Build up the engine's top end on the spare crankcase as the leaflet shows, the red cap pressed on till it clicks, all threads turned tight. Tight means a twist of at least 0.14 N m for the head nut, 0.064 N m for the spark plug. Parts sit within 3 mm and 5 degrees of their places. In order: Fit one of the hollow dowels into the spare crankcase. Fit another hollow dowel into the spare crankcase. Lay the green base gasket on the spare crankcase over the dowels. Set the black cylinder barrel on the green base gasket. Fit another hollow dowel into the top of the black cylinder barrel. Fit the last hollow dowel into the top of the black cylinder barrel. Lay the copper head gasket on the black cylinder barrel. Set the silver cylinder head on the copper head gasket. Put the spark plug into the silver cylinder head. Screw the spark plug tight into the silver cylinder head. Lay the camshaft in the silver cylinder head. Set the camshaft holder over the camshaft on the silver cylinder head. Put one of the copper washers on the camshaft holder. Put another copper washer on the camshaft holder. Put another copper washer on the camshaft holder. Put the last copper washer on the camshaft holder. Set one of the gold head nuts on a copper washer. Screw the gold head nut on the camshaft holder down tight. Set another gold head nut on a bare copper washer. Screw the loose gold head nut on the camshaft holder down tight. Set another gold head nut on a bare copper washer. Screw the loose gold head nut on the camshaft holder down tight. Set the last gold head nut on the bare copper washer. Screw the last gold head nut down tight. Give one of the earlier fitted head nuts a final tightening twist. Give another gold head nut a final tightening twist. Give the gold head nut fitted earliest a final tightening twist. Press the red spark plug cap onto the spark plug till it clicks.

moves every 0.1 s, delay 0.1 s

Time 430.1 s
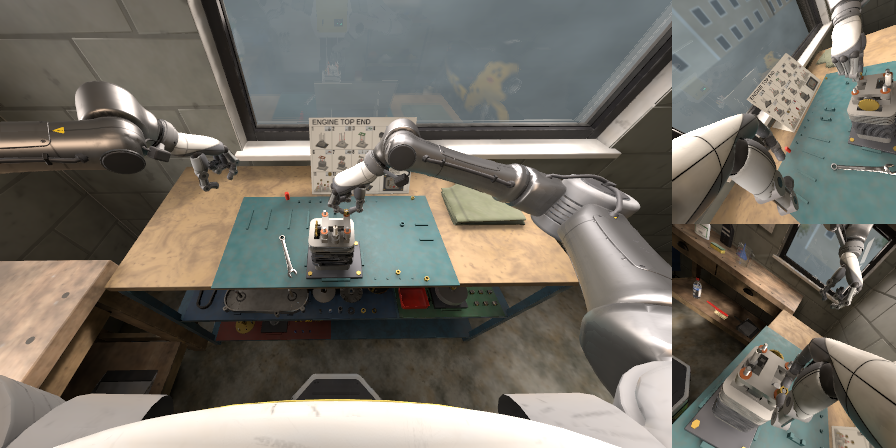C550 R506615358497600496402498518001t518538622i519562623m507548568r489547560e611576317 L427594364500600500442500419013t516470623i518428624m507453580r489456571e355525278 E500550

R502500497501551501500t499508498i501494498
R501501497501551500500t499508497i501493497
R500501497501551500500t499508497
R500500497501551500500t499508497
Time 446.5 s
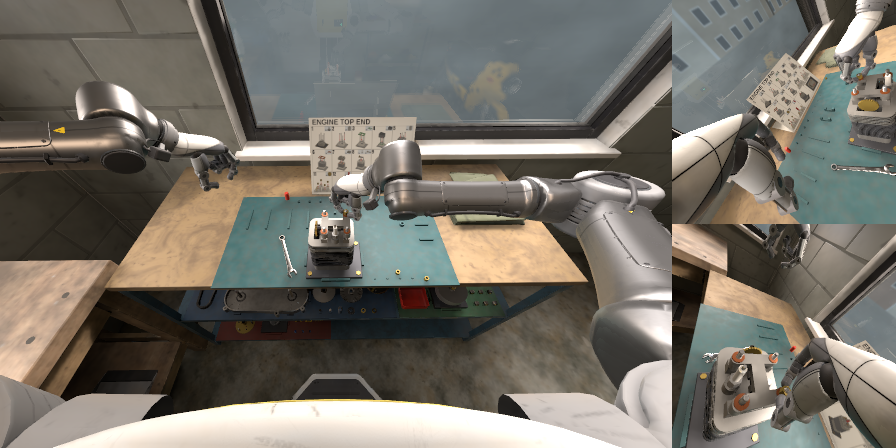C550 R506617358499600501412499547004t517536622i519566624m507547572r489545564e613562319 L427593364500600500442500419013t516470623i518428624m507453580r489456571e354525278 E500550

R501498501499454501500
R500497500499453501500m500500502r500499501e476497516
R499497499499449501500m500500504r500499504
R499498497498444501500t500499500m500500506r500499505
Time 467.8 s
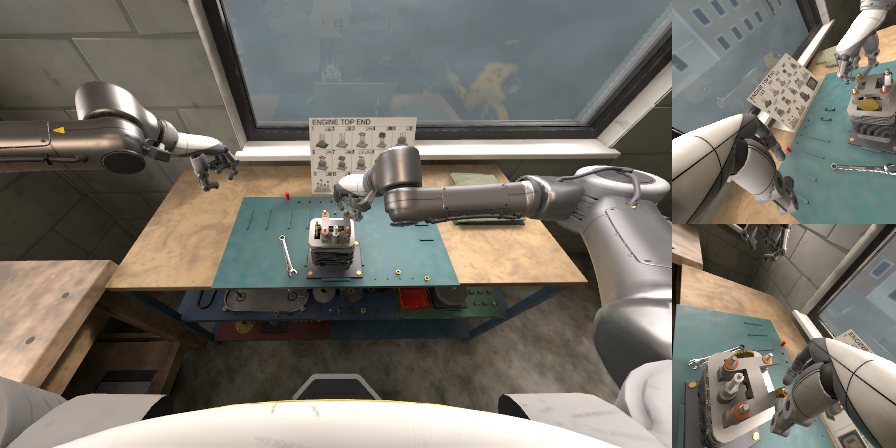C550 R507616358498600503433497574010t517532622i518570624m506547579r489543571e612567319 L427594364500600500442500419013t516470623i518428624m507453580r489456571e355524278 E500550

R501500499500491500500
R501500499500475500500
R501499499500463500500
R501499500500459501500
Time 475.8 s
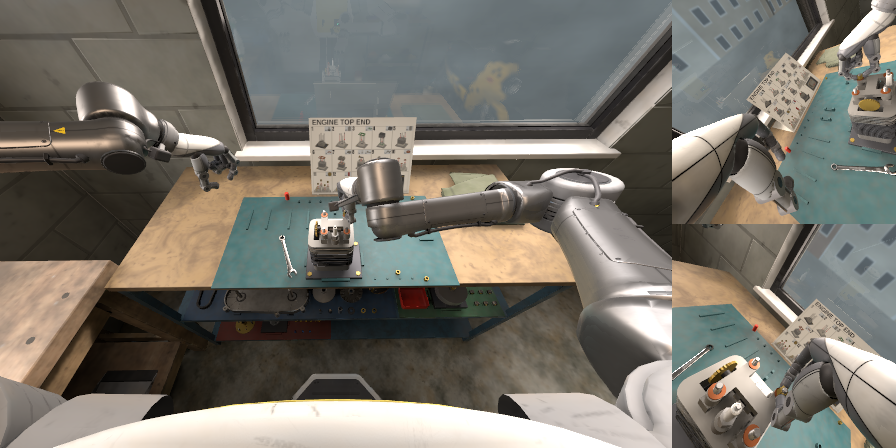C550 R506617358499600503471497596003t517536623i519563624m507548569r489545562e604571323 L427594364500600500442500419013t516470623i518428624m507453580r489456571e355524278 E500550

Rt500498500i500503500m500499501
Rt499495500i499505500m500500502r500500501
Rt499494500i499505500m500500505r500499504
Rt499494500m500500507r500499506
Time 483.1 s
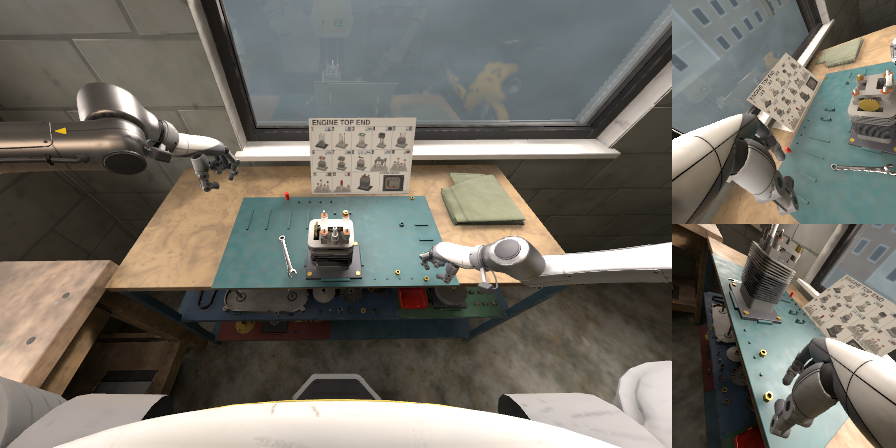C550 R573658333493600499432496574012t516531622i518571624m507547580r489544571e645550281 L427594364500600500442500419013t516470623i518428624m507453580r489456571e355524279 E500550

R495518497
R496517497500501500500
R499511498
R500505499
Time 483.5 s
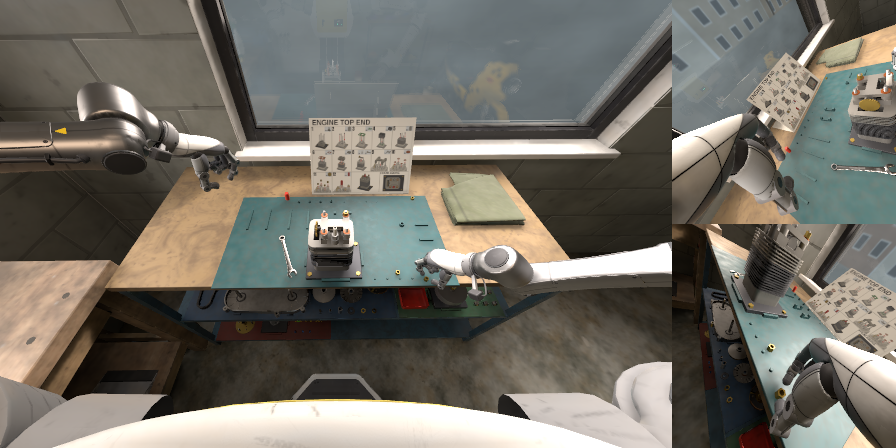C550 R571665332494600499434497575012t516531622i518571624m507547580r489544571e644555283 L427594364500600500442500419013t516470623i518428624m507453580r489456571e355524279 E500550

R500501499500500500500
R499499499
hold
hold
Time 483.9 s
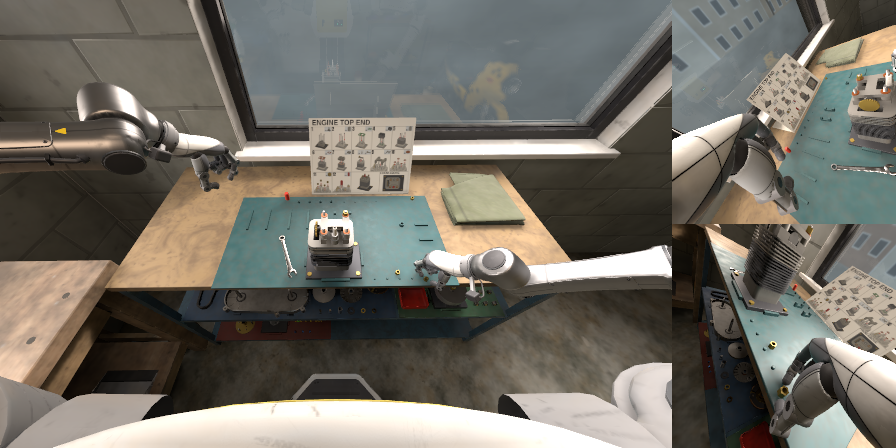C550 R571666332494600499434497575012t516531622i518571624m507547580r489544571e644556283 L427594364500600500442500419013t516470623i518428624m507453580r489456571e355524279 E500550

Rt500502500i499498500
Rt501505500i500494500
hold
Rt501505500
Rt501505500i501493499m499501501
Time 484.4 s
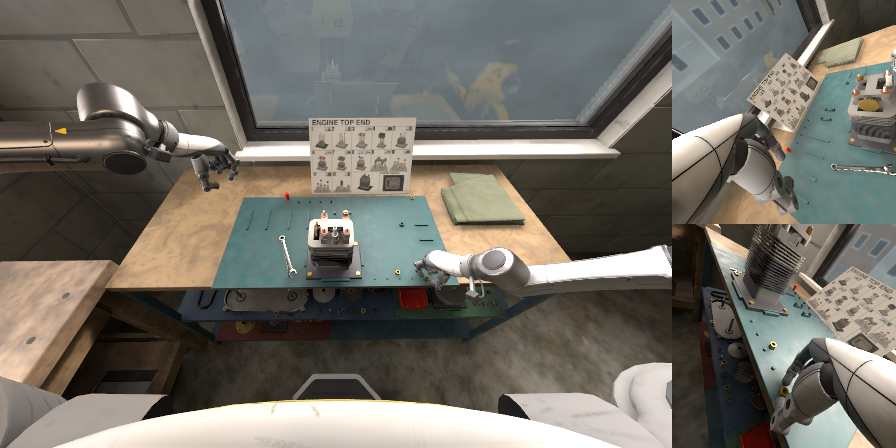C550 R571666332494600499434497575006t517535622i518569625m508546579r489544571e644556283 L427594364500600500442500419014t516470623i518428624m507453580r489456571e355524279 E500550

Rt501505500
Rt501505500i500493499
Rt501505500
Rt501505500
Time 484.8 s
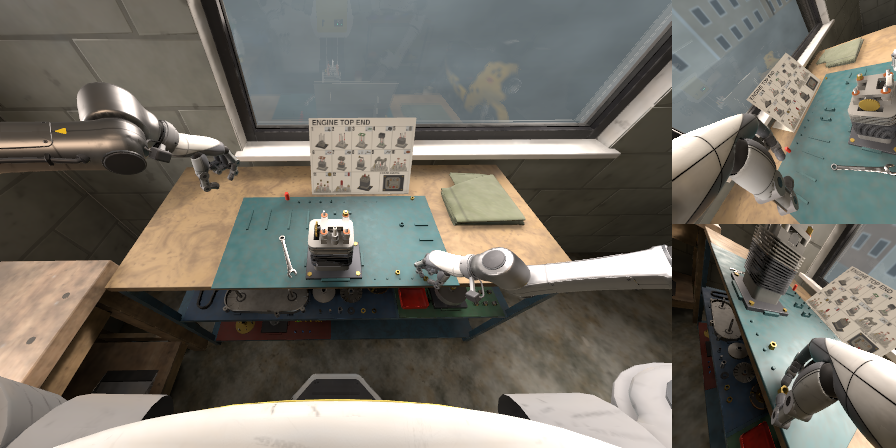C550 R571666332494600499434497575000t518539623i519566625m507546579r489544571e644556283 L427594364500600500442500419014t516470623i518428624m507453580r489456571e355524279 E500550

Rt500504499i500496498
Rt501508497i501493496m500500498r500500498
Rt501511496i502489495m500500496r500500497
Rt501512496r500500497
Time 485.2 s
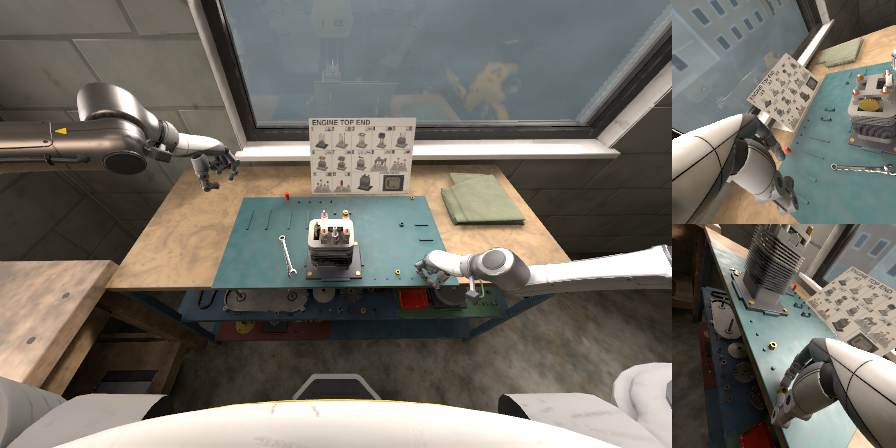C550 R571666332494600499434497575000t518540623i519564624m507547579r489544570e644556283 L427594364500600500442500419013t516470623i518428624m507453580r489456571e355524279 E500550

Rt501512495m500500497r500500497
Rt501512495m500500497r500500497
Rt501512495i502489495m500500497r500500497
Rt501512496m500500497r500500497
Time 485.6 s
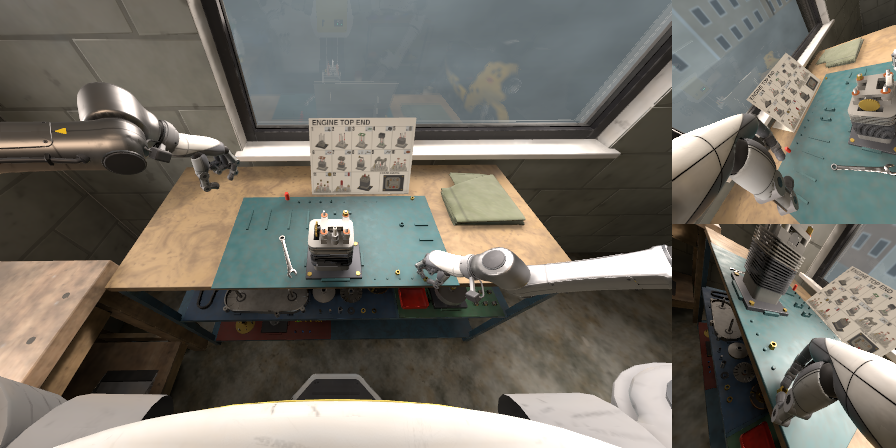C550 R571666332494600499434497575001t518539623i519564625m507547575r489544566e644556283 L427594364500600500442500419014t516470623i518428624m507453580r489456571e355524279 E500550

R500499499t502514495m499500497r500501497
R500492499t502514495m499500497r500501497
R498482500500499500500t501512495m500500497r500501497
R490470503500494500500t501512495m500500497r500501498
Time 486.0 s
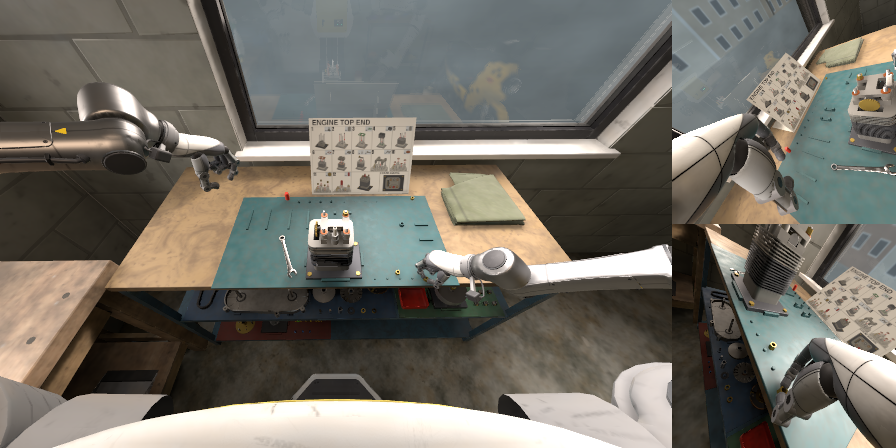C550 R571664332494600499434497575000t518540623i519564625m507548572r489545562e644553283 L427594364500600500442500419013t516470623i518428624m507453580r489456571e355524279 E500550

R479461506500487500500t501512495m500500497
R469456509500481500500t501512495m500501498r499502499
R462454512500476500500t501512495m500501498
R458453513500474500500t501512495
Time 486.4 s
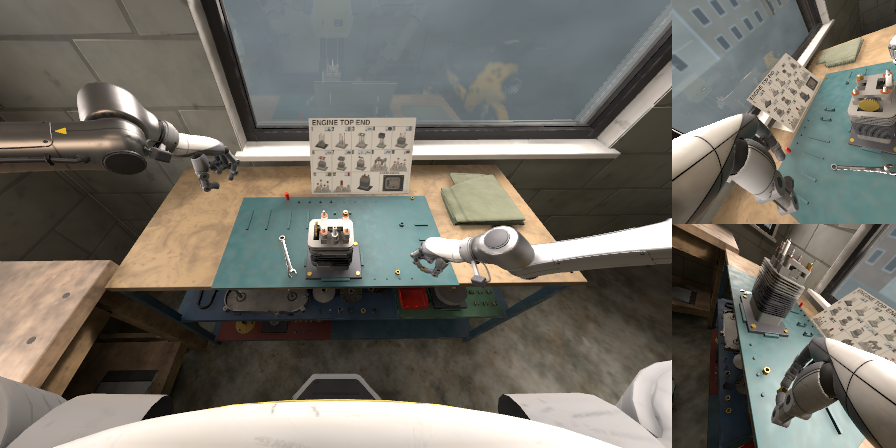C550 R561648335494600498420496559000t518540623i519564624m507548568r489546560e639539292 L427594364500600500442500419013t516470623i518428624m507453580r489456571e355524279 E500550

R457453513499474500500t501512496
R457453513499474500500t501512496
R456455513500474500500t501512495
R453459513500473500500t501512495
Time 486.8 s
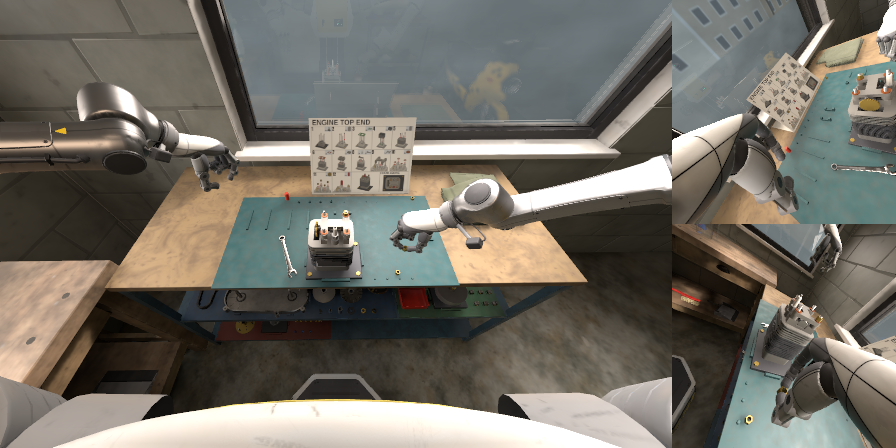C550 R543628341496600496403497525000t518540623i519563624m507549567r488547560e628528304 L427594364500600500442500419013t516470623i518428624m507453580r489456571e355524278 E500550

R450463515500473500500t501512495
R446470517499473500500t501512495
R444477517499473500500t501512495
R442483517500474500500t501512495
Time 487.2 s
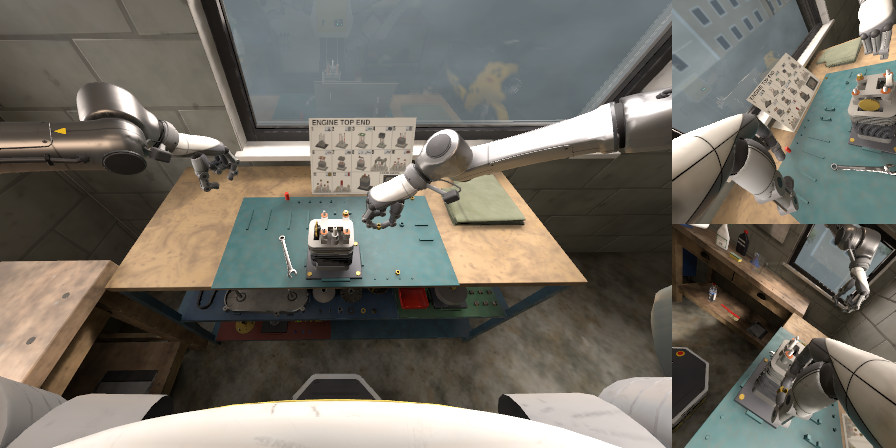C550 R522614348498600494401497485000t518540623i519564624m507549567r488547560e609525320 L427594364500600500442500419013t516470623i518428624m507453580r489456571e355524279 E500550

R442488517500475501500t501512496
R445491516500476501500t500512496
R451494514501479500500t500512496
R468501509501486500500t500512495
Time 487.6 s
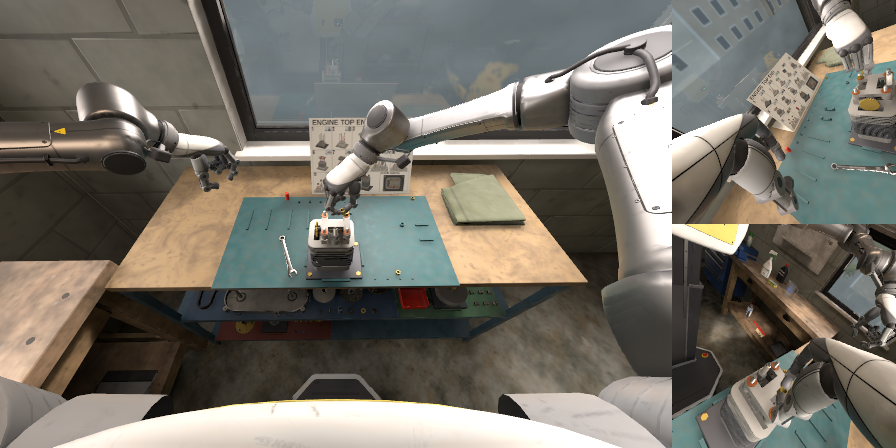C550 R498609355500600493413496450000t518540623i519563624m507549567r488547560e583530333 L427594364500600500442500419013t516470623i518428624m507453580r489456571e355524278 E500550

R484508503501493500500t500512495
R497508500t500512495
Rt500512495
R502499499t500512495
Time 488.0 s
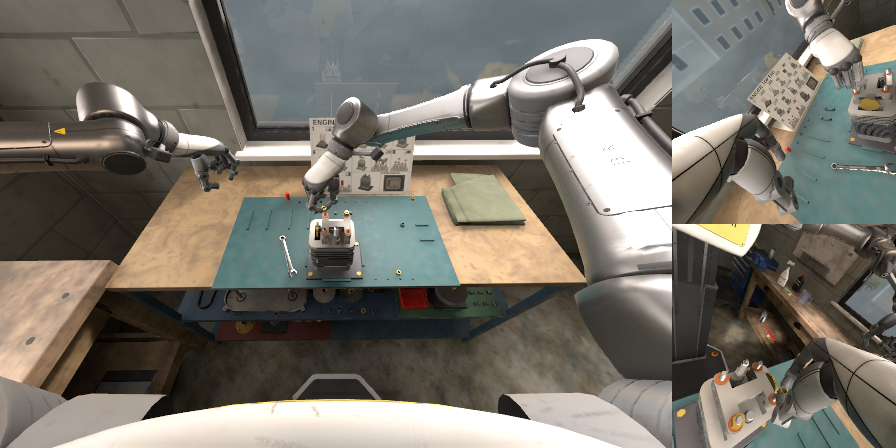C550 R491612357501600494419497442000t518540623i519563624m507549567r488547560e577533335 L428594364500600500442500419013t516470623i518428624m507453580r489456571e356524278 E500550

Rt500512495
Rt500512495
R501501499t500512495
R502503499t500512495
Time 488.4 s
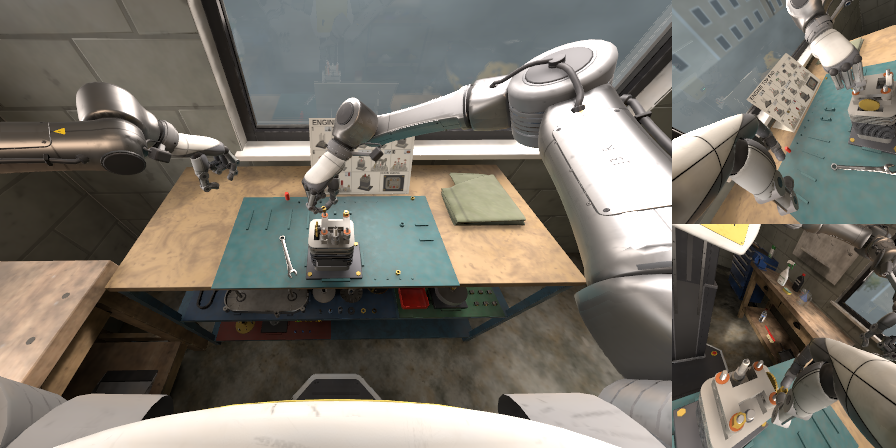C550 R491612357501600494418497442000t518540623i519563624m507549567r488547560e577533335 L427594364500600500442500419013t516470623i518428624m507453580r489456571e355524278 E500550

R502505499t500512496
R502505498t500512496
R501505498t500511496
R501504499t500511496
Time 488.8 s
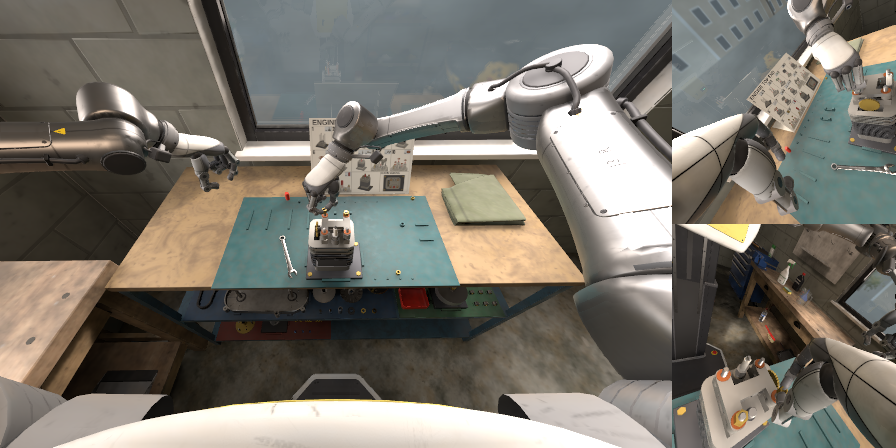C550 R491614357501600494418497442000t518540623i519563624m507549567r488547560e577534335 L427594364500600500442500419014t516470623i518428624m507453580r489456571e355524278 E500550

R501503499t501511496
Rt501511496
R502505499500499500500t501511496
Rt501511496
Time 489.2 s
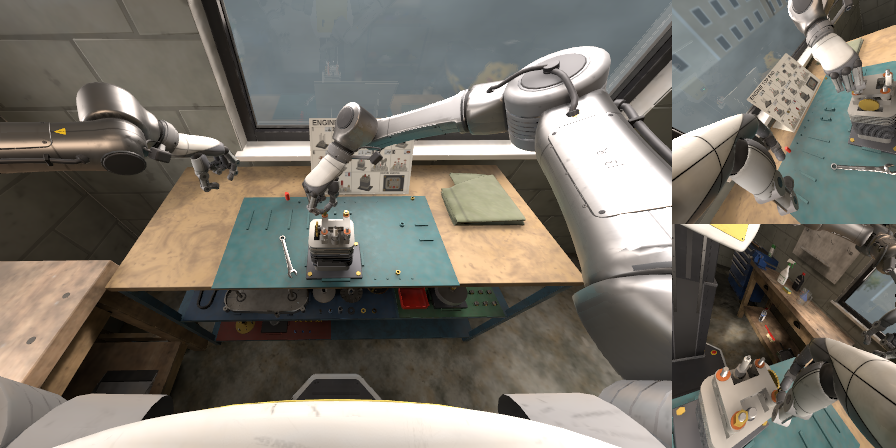C550 R491614358501600494418497442000t518541622i519561623m507549568r488547560e576535335 L427594364500600500442500419013t516470623i518428624m507453580r489456571e355524279 E500550

Rt501511496
Rt501510496
Rt501510497
Rt501510497
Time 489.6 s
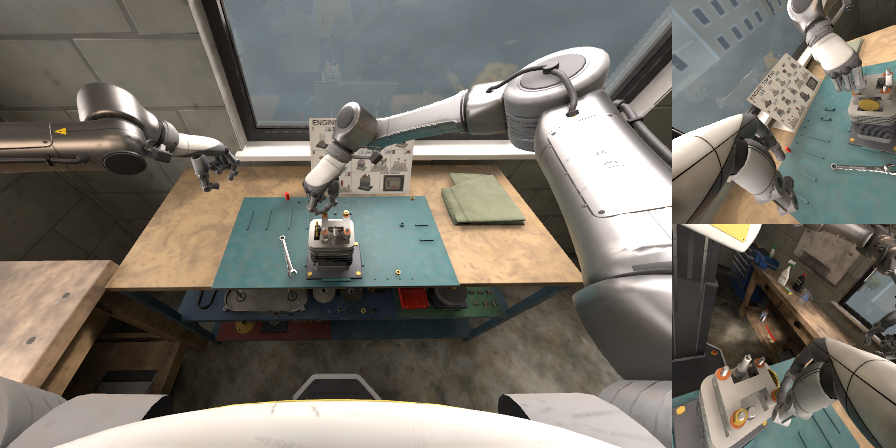C550 R491614358500600494419497442000t518542622i519561623m507549568r488547560e576535335 L427594364500600500442500419013t516470623i518428624m507453580r489456571e355524279 E500550

Rt501510497
R502505497500502500500t501510497i501492497
R503505498500517500500t501510497i501493497
R503505498500536500500t501510497
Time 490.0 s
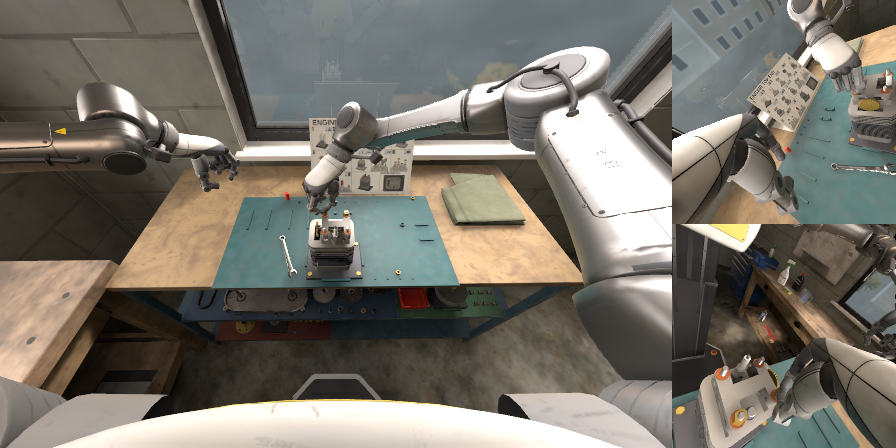C550 R491614358500600494417497445000t518541622i519560622m507549568r488547560e579534335 L428594364500600500442500419013t516470623i518428624m507453580r489456571e355524278 E500550

R504505497500547500500t501510497
R504505496500550500500t501510497i501494498
R502505496500551500500t501509497
R501505496500551501500t501510497
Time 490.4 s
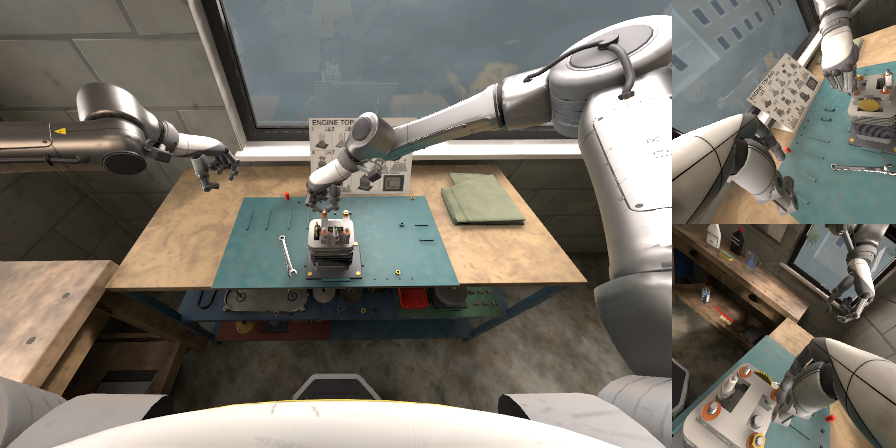C550 R491614358497600495400498509000t518541622i519561622m507549568r488547560e585519330 L427594364500600500442500419013t516470623i518428624m507453580r489456571e355524279 E500550

R500505495500550501500t501510497
R500504495500551501500t501511497e442451489
R500504497500551500500t501511497e445469492
R502505498500550499500t501511496e455487497
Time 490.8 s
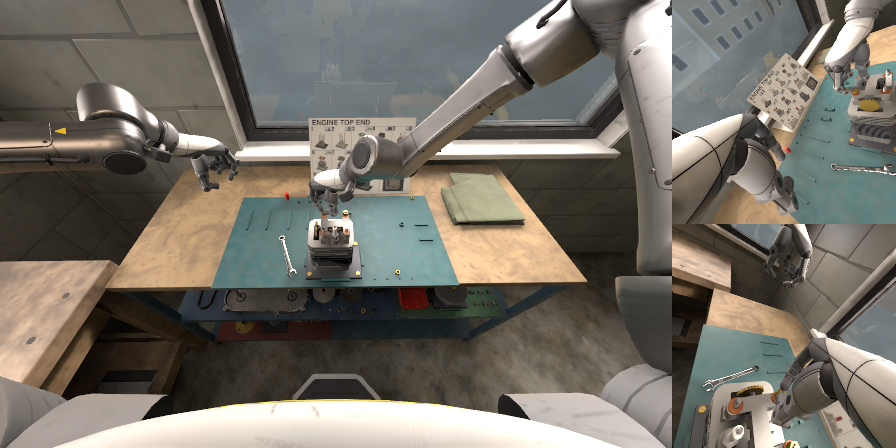C550 R491614357492600498433496574000t518540623i519560622m507549568r488547560e566498325 L427594364500600500442500419013t516470623i518428624m507453580r489456571e355524279 E500550

R504505499501534498500t501511497e472498501
R504505499501515498500t501509497i501496498m500500501e486503502
Rt500502499i500498499m500499502r500499502e494504502
R503505499t500498500i500500501m500499504r500498504
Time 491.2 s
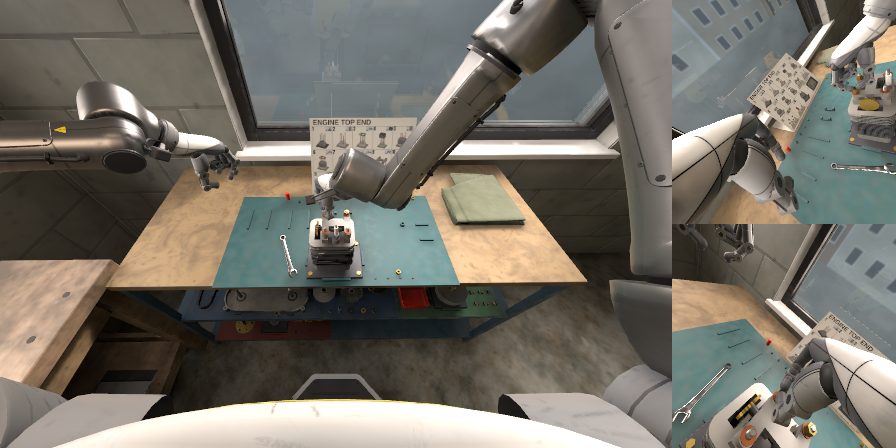C550 R492614358493600501467497594000t518541622i520561622m507549568r488547560e560497325 L428594364500600500442500419013t516470623i518428624m507453580r489456571e356524279 E500550

Rt499497500i499502501m500499505r500498505
Rt499497500i499503500
Rt499498500i499503500m500500503r500499502
Rt499496500i499505500m500499503r501499503
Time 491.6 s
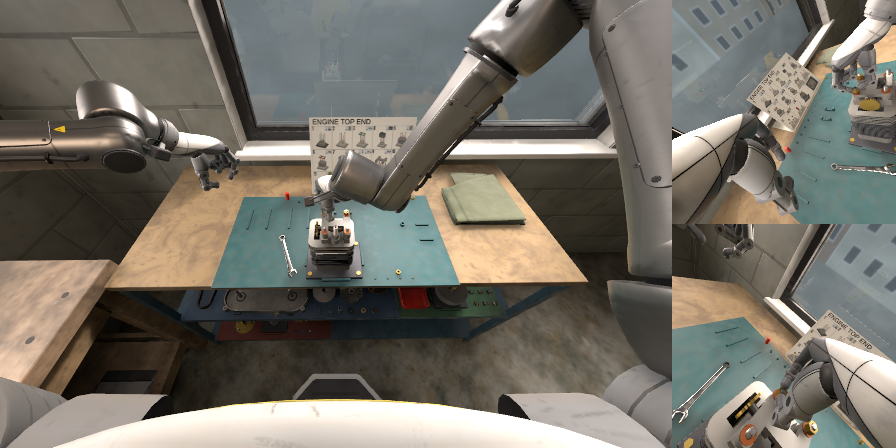C550 R492615357494600501467497594002t517537622i519564623m507547573r488545565e560497324 L428593364500600500442500419013t516470623i518428624m507453580r489456571e356524278 E500550

Rt499496500i499505501m500499504r501499504
Rm500499504r501500504
Rr500500503
R501500499500498500500m500500502r500500502
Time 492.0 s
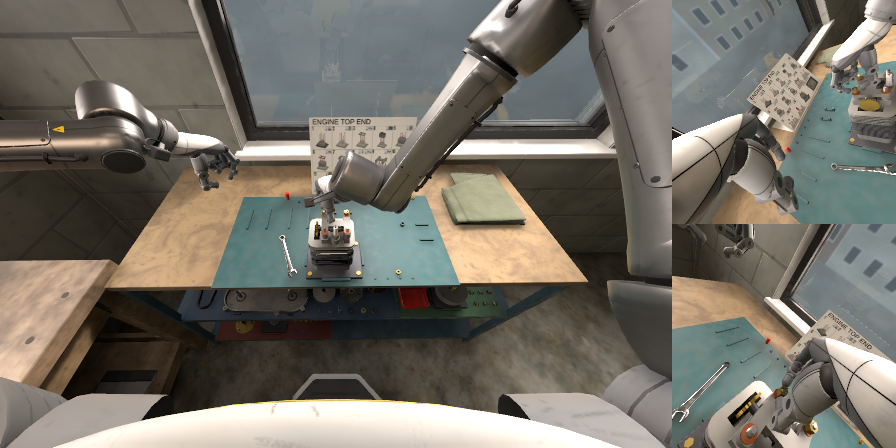C550 R492615357494600501467497594008t517533622i518569624m507546578r490544569e559497325 L428593364500600500442500419013t516470623i518428624m507453580r489456571e355524278 E500550

R500500500500483499500m500501502e522511505
R500499500500464499500
R501499500501453500500
R502499500501450500500
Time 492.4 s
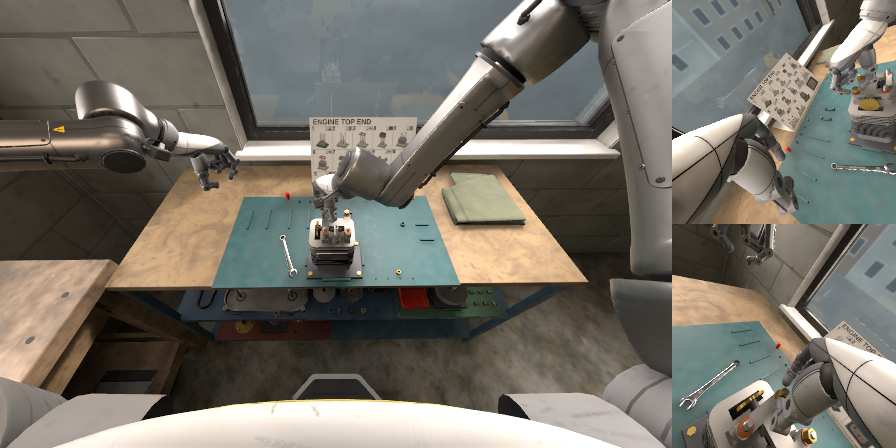C550 R491615357496600500437497578009t517533622i518569624m507547580r489544571e573503326 L428593364500600500442500419013t516470623i518428624m507453580r489456571e356524279 E500550

R502500500501449500500
R501499500501449500500
R501499500501450501500
R501499500500449501500t500501500i500499500e500540513
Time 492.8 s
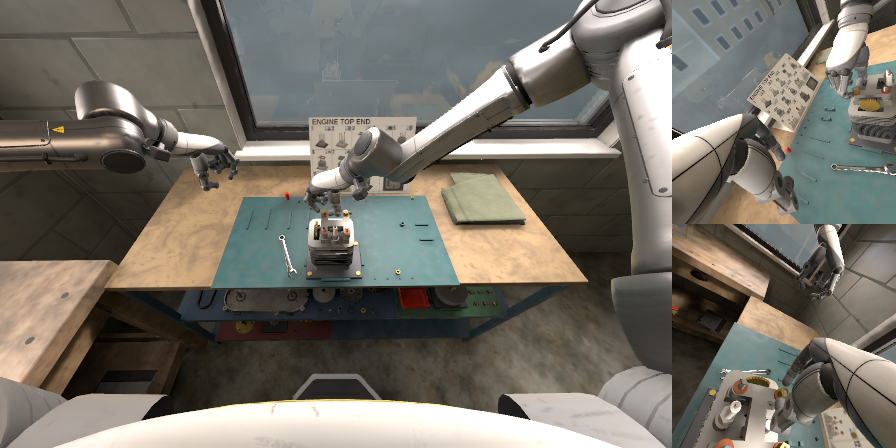C550 R491615357497600500400497506009t517533622i518569624m507547580r489544571e583516329 L427593364500600500442500419013t516470623i518428624m507453580r489456571e355524278 E500550

R501500499500449501500t501505500i501495500
R502500499500452501500
R501499499500483500500t501505500i501495500
R501499499500522500500t500503499i500497499
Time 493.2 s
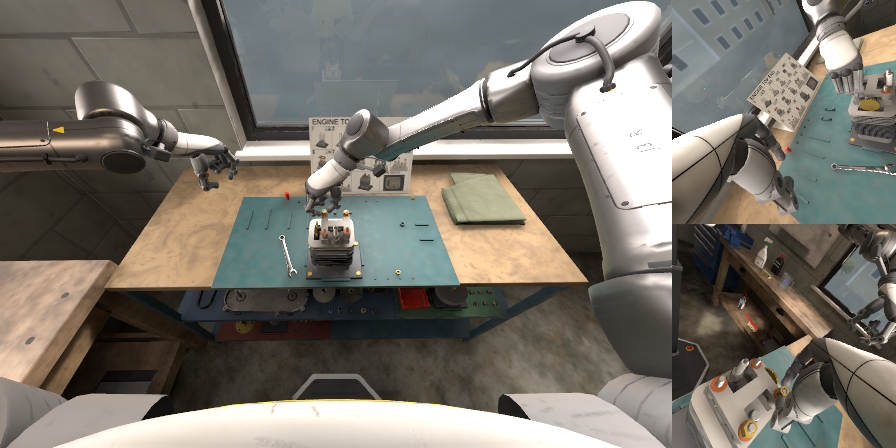C550 R491615357497600499414496450003t517537623i519565624m507547580r489544571e578526333 L427594364500600500442500419013t516470623i518428624m507453580r489456571e355524278 E500550

R502499498500544500500t500505498i500495497m500500497r500500498
R503499496500550500500t501507497i501494496r500500497
R502498497500551501500t500507497m500500496r500500497
R500498498500551501500t500507498i501493497m500500497r500500497
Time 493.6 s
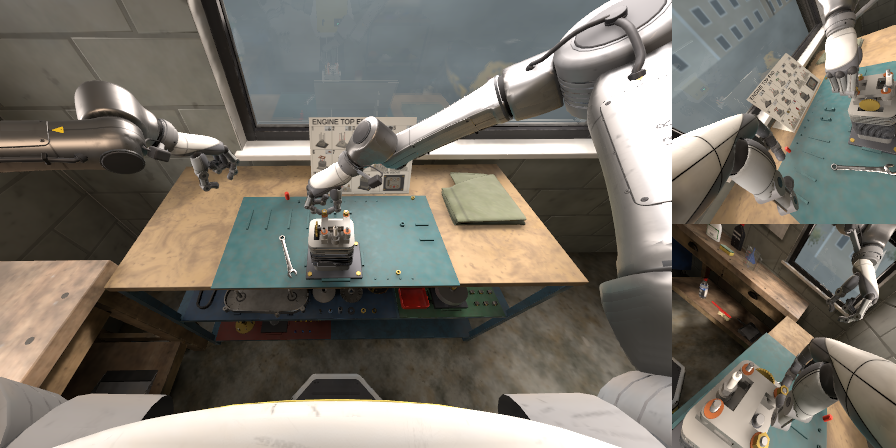C550 R491615357497600500400497509001t518539622i519564623m507547577r489544569e582515329 L427593364500600500442500419013t516470623i518428624m507453580r489456571e355524278 E500550

R499498498501551500500t500507498m500500497r500500497
R499498498501550500500t500507498i501494498m500500497r500500497
R500498499501550500500t501508497m500500497r500500497e457479497
R501498499501548499500t501507498i501496498e471499503
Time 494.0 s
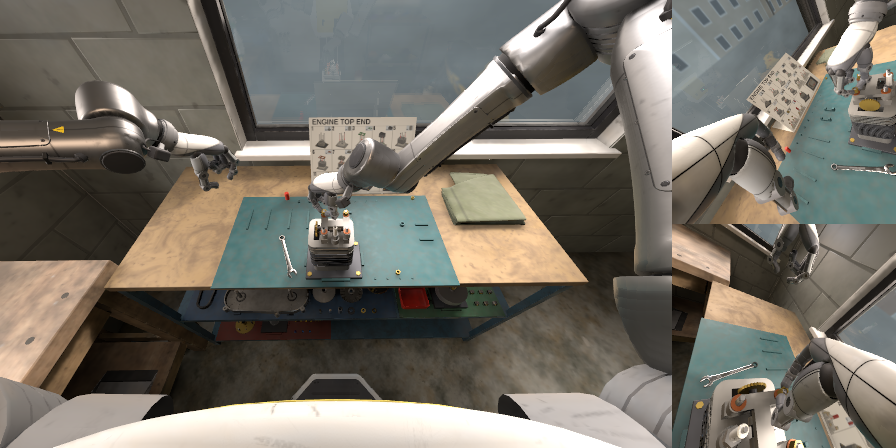C550 R491615357496600501433497574001t518537622i519562623m507547573r489544565e568501326 L427594364500600500442500419013t516470623i518428624m507453580r489456571e355524278 E500550

R502499498501518498500t500503499i500499499m499500500r500501500e507518508
R501500498501478498500t500501500i500501500m500500502r500500502
R501500500501456500500t500499500
R502499500501450501500t500499500i500501500
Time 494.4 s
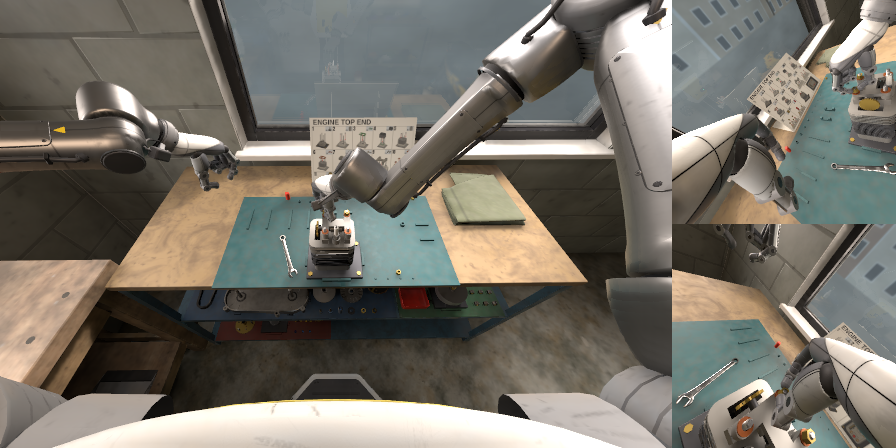C550 R491615357498600502437497578002t517537622i519563623m507547573r490544565e577508328 L428594364500600500442500419013t516470623i518428624m507453580r489456571e356524279 E500550

R502499500501449501500t500499500
R500499500500449501500t500498500i500502500
R500500499499449500500t499497499i499503499e497519508
R501499499499449500500t500500499i499500501m499500506r500500506
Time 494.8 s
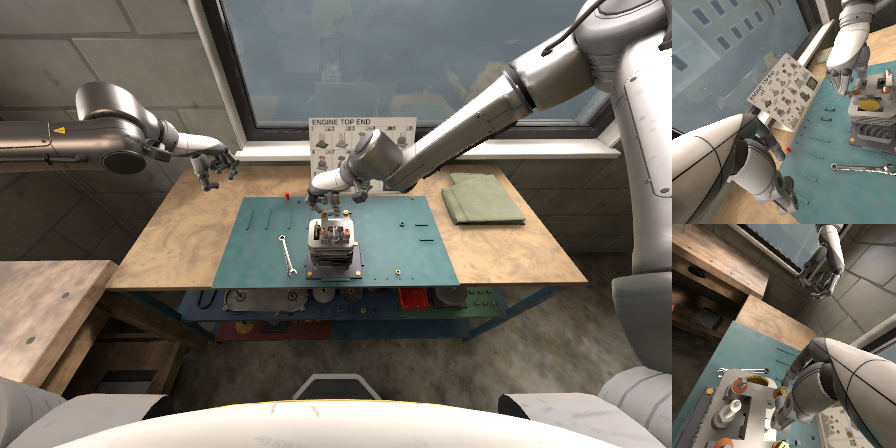C550 R491615358497600502401496515005t517535622i519565623m507547574r490544566e581514329 L427594364500600500442500419013t516470623i518428624m507453580r489456571e355524278 E500550

R502500499499449500500i499500500
R501499499499452500500t501505499i501496499m500500504r500500503
R501499499499483500500t500499501i500499500m500500502r500500501
R500499499499522500500t500502501
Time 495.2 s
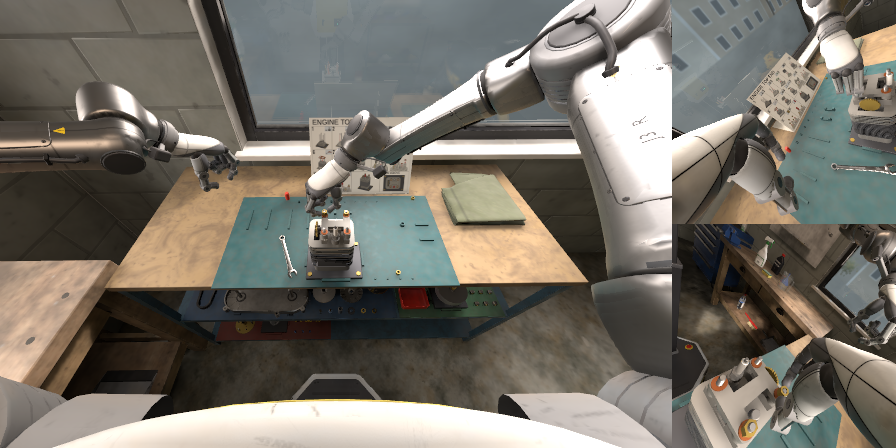C550 R491616357496600500414497450004t517536621i519566623m507547579r490544571e574520332 L427594364500600500442500419013t516470623i518428624m507453580r489456571e355524278 E500550

R502499498499544500500t500500501
R503498497500550500500t500504499i500496498m500500499r500500499
R502498497500551500500t500507498i501493497m500500496r500500497
R501499498500551500500t501508497i502492496
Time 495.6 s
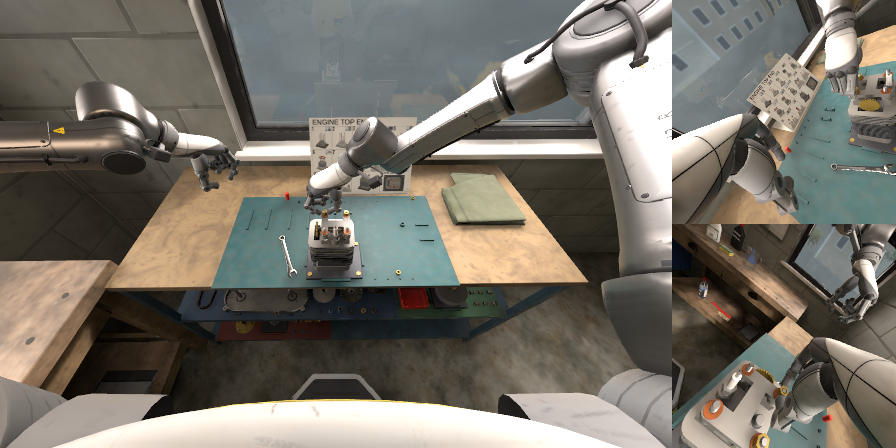C550 R491616357497600500400497509002t517537622i519565623m507547579r490543571e581513329 L427594364500600500442500419013t516470623i518428624m507453580r489456571e355524278 E500550

R500500499501551500500t500507498m500500496r500500497
R501499499501550500500t500507498i501493498m500500497r500500497
R501499498501550500500t500507498i500495499m500500497r500500497
R500499498501548499500t500506498e458489502
